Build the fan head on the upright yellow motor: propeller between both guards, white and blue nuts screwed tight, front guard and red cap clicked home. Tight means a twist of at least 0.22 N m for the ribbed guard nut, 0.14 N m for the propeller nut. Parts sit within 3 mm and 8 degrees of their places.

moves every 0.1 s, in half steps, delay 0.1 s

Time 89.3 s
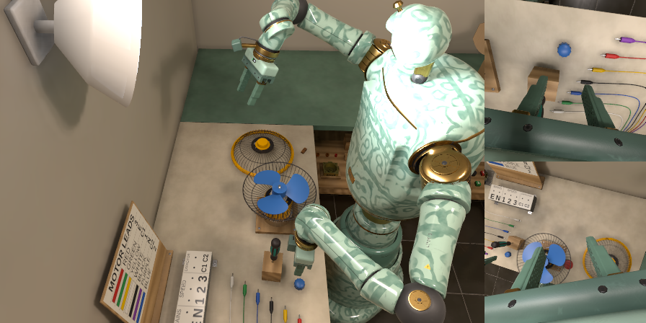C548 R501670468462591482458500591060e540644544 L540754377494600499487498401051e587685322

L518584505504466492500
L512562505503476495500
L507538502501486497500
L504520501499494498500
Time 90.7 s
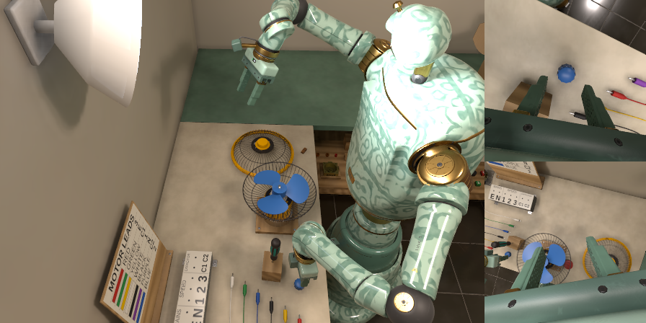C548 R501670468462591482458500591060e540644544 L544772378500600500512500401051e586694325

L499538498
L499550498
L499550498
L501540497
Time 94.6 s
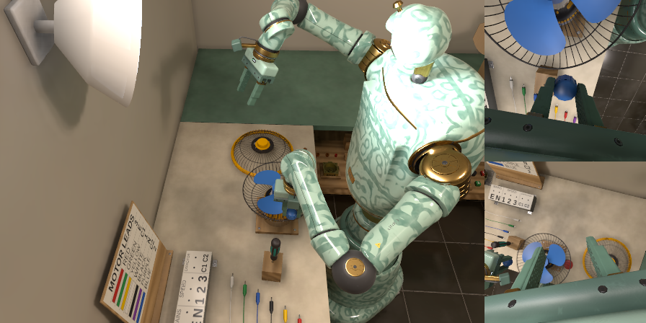C548 R501670468462591482458500591060e540644544 L534734416500600500600500495031e555690351

L480490601501450502500
L478498597501454502500
L482508588503462501500
L485516572503472501500
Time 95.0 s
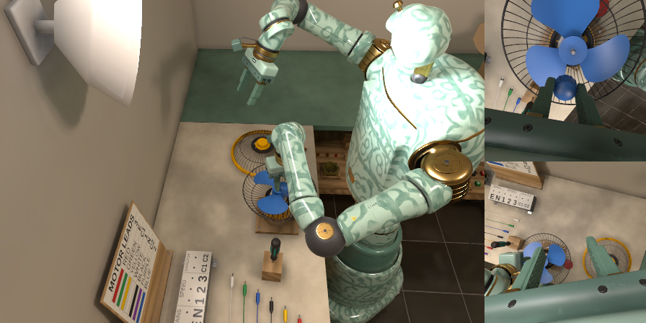C548 R501670468462591482458500591060e540644544 L529733437500600499595500531031e546691371

L490518547501480502500
L493516525501488502500
L497510509
hold
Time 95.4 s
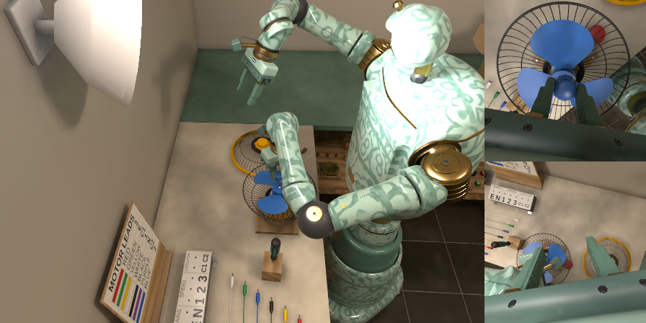C548 R501670468462591482458500591060e540644544 L527736446500600499590500543031e545693378

hold
hold
L503500495
L505502490502500499500
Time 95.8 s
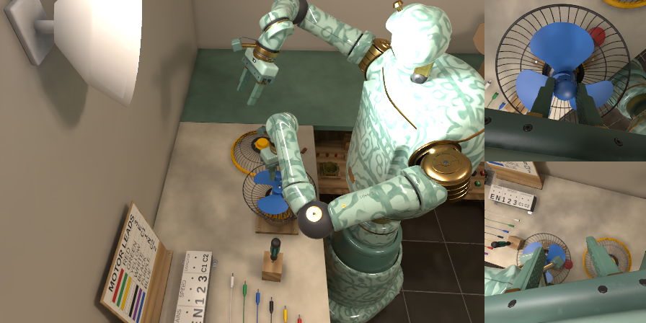C548 R501670468462591482458500591060e540644544 L527736446500600500590500543031e545694378

L509508482
L510514478502500499500
L508518485
L504520492
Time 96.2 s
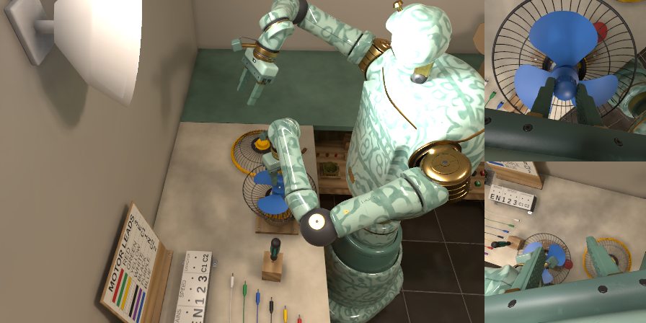C548 R501670468462591482458500591060e540644544 L529739443500600501590499543031e547696374

L501518497
L500516500
L502510499
L502506499
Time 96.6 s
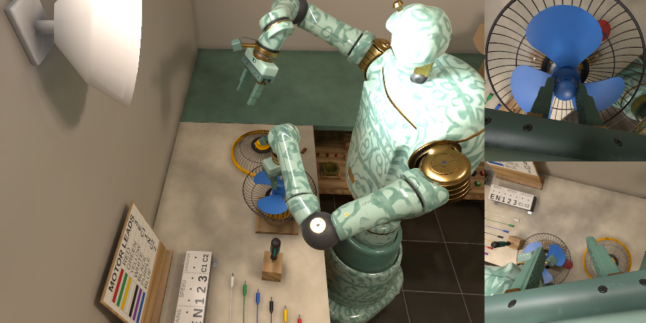C548 R501670468462591482458500591060e540644544 L529742442500600501590499543031e548698373

hold
hold
L502506499500546500500e494482494
L502506499500590500500
L501506497500606500500
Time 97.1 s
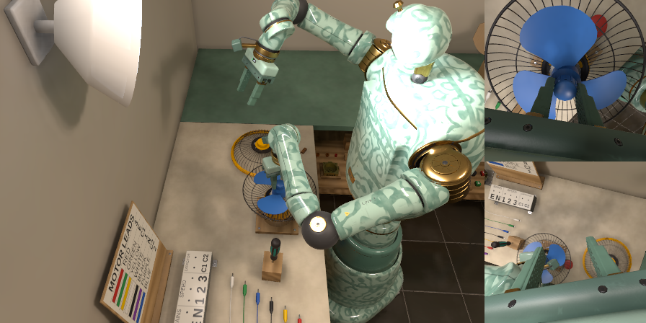C548 R501670468462591482458500591060e540644544 L529742442500600502598499522031e547697373

L501506497500610500500
L501506497498610501500
L499506498498610501500
L499504498498608501500
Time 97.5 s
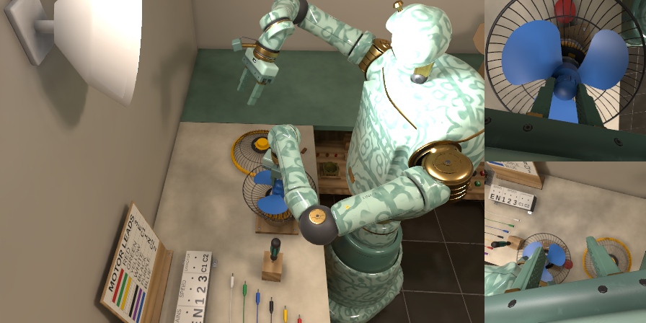C548 R501670468462591482458500591060e540644544 L529742442501600502577501436031e545687371

L499504496498608501500
L499504496498610501500
L499504496498610501500
L499504496498608501500
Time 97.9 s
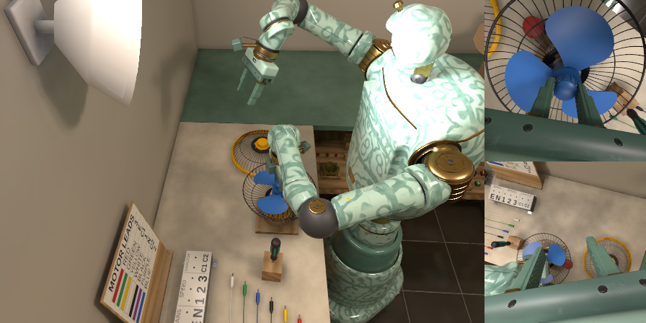C548 R501670468462591482458500591060e540644544 L529742443501600502506502400031e543680371

L499502496498608501500
L499502496498608501500
L499502496500610500500
L499502496500610500500
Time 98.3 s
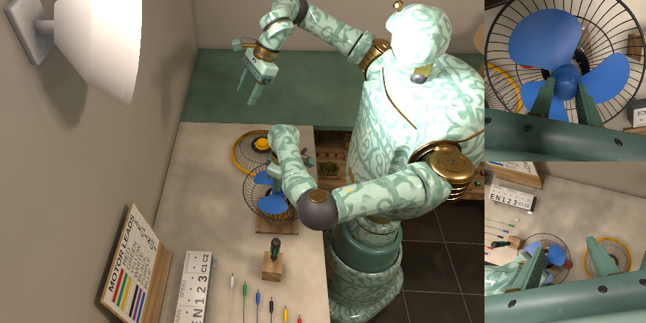C548 R501670468462591482458500591060e540644544 L529742443501600502440502420031e543675372

L498502494498608501500
L498502494498608501500
L498502494498608501500
L498502494498610501500
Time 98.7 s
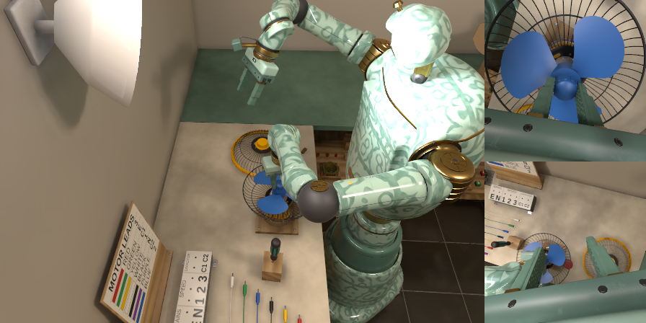C548 R501670468462591482458500591060e540644544 L529742443501600502401501489031e542669373

L498502494498608501500
L498502494498608501500
L498502494498608501500
L498502494498610501500
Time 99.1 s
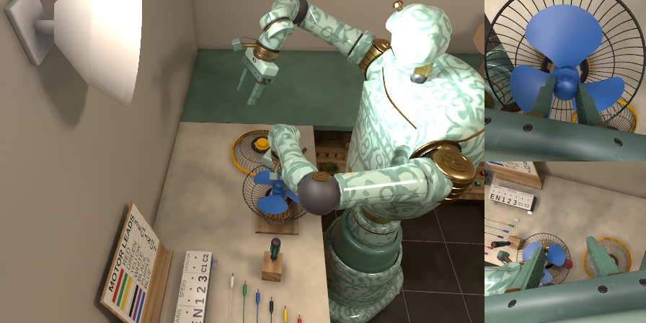C548 R501670468462591482458500591060e540644544 L529742443501600502430500572031e542662375

L498502494498610501500
L498502492498610501500
L498500492498608501500e501488504
L498498492498608501500
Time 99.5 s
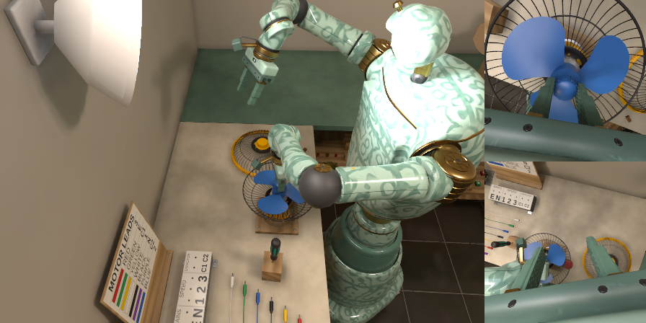C548 R501670469462591482458501591060e540644544 L529742443501600502505498600031e542659377

L498498492498608501500
L498496492498610501500
L498496492498602501500
L498496492499564503500
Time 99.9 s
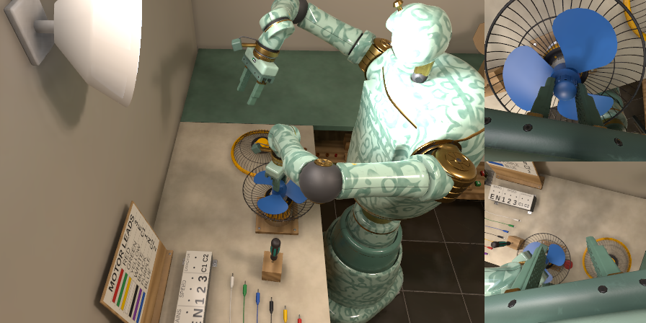C548 R501670469462591482458500591060e540644544 L530743443501600502574498567031e543656378

hold
hold
hold
L498496492498500501511
hold
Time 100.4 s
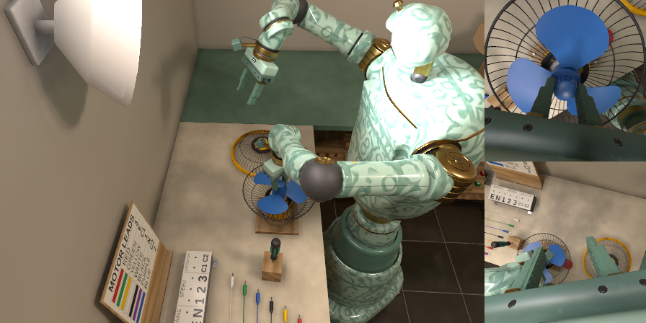C548 R501670469462591482458501591060e540644544 L530743443501600502581498559031e543655378

hold
L499498498
L501498502498476501500
L501498502500432500500
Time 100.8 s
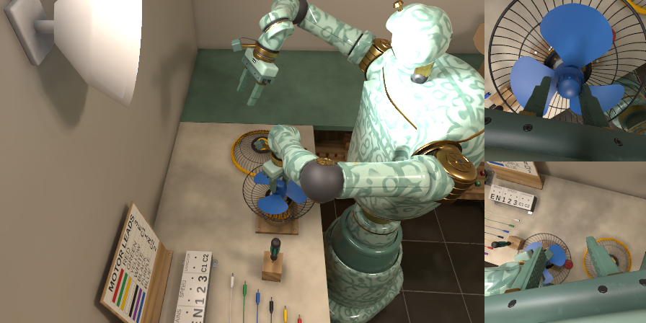C548 R501670468462591482458500591060e540644544 L529742442500600502581499559042e543655378

L502500499501402502500
L502500499501394502500
L503500501500392500500
L501500502502392499500
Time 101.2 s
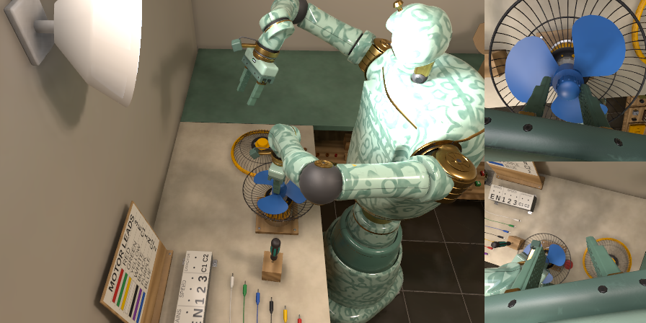C548 R501670468462591482458500591060e540644544 L529742442500600501520499598042e542658377

L500500500501392502500
L502498499501390502500
L503500501500392500500
L503500501502392499500
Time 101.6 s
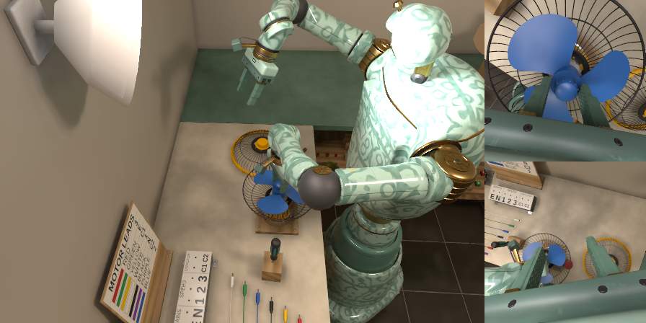C548 R501670468462591482458500591060e540644544 L529742442500600501442500581042e542661376

L501500502501392502500
L502500499501390502500e499526492
L503500501501392502500
L501498502500392500500
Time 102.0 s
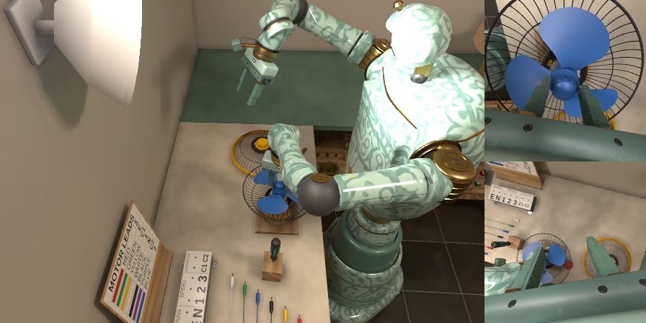C548 R501671468462591482458500591060e540644544 L529742442501600501401501513042e542666374

L501498502500392500500
L503500501501392502500
L503500501501392502500
L502500499500392500500
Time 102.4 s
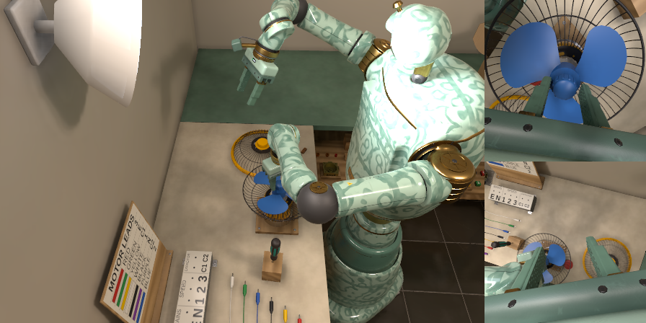C548 R501670468462591482458500591060e540644544 L529742443501600501417501445042e542670373

L502500499500392500500
L501500502501392502500
L501500502501392502500
L503500501500392500500e505538496
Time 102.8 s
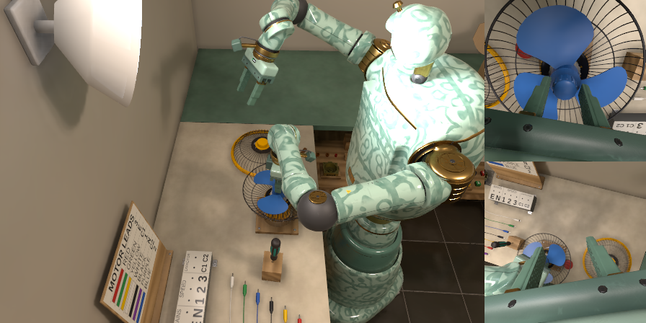C548 R501670468462591482458500591060e540644544 L529742443501600501483502401042e543676372

L503500501500392500500
L503500501500392500500
L503500501501392502500
L501500502501392502500
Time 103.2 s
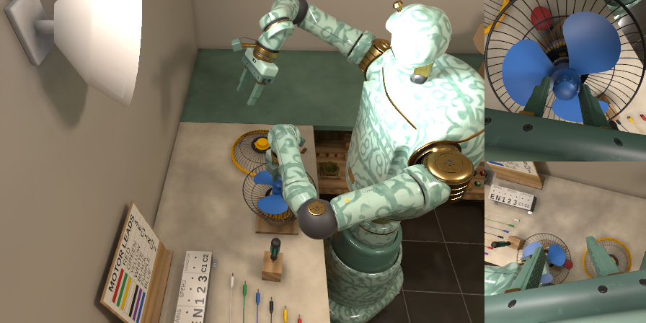C548 R501670468462591482458500591060e540644544 L529742443501600502560501420042e544684372

L501500502500392500500
L503500501500392500500
L503500501500392500500
L503498501500392500500
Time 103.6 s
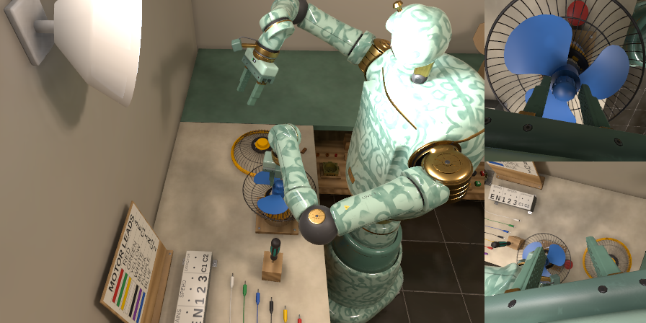C548 R501670468462591482458500591060e540644544 L529742443500600502599500490042e545691372

L503498501500392500500
L501500502500394500500e514542510
L501500502500418500500
L503500501500460500500
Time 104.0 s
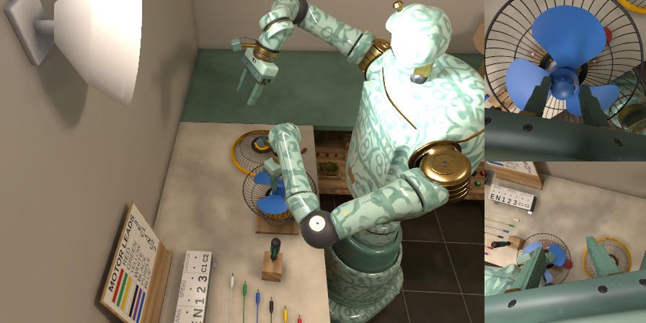C548 R501670468462591482458500591060e540644544 L529742443500600501576499565042e548698374

hold
hold
L500500500500500500460
L500500500500500500460
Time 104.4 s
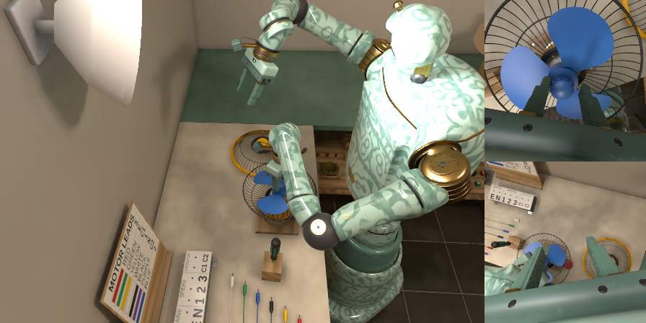C548 R501670468462591482458500591060e540644544 L529742443500600501563499578042e549702375

L502498499500502500462
hold
L508498504502526499500
L508500504502568499500
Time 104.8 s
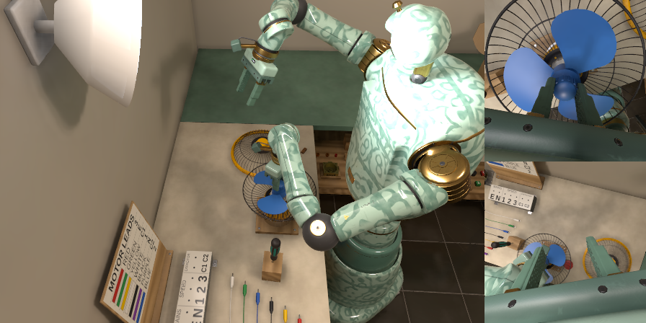C548 R501671468462591482458500591060e540644544 L529742442500600501563499578030e549702375

L508500504500598500500
L506500505499610498500
L505500503499612498500e485454492
L505500503500610500500
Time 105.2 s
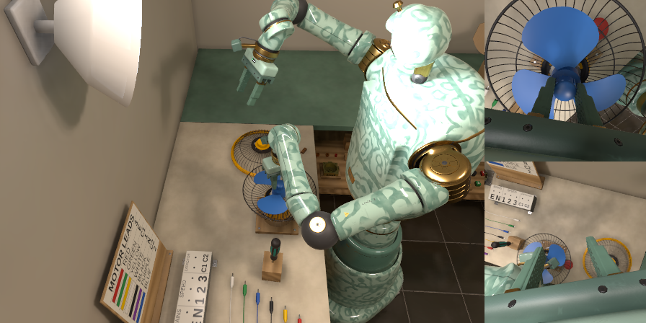C548 R501670468462591482458500591060e540644544 L529742443500600502597500526030e547696373

L504500501498610501500
L504500501498610501500
L503500501500610500500
L503500501500610500500
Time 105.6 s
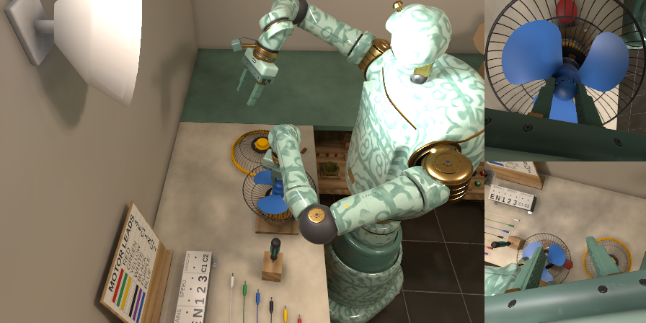C548 R501670468462591482458500591060e540644544 L529742443500600502579501439030e544685371

L503500501498610501500
L501500502498608501500
L501500502498608501500
L501500502498608501500
